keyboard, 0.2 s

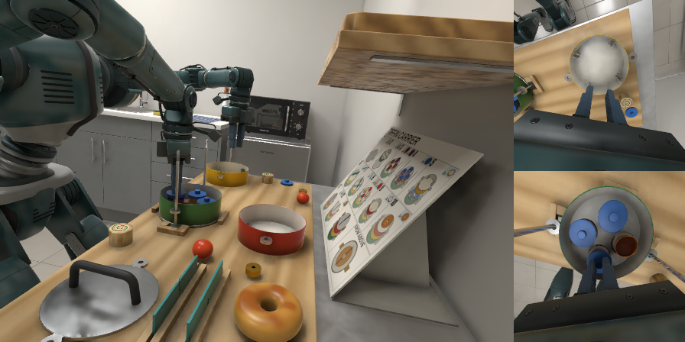R -168 233 642, 0 100 1, 34 0 -94, 12. L -52 163 926, 1 100 0, 64 0 76, 23. Base. Camera 1127, 3 26 97, 99 -11 0

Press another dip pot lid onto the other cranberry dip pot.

R> f1 w1 x12
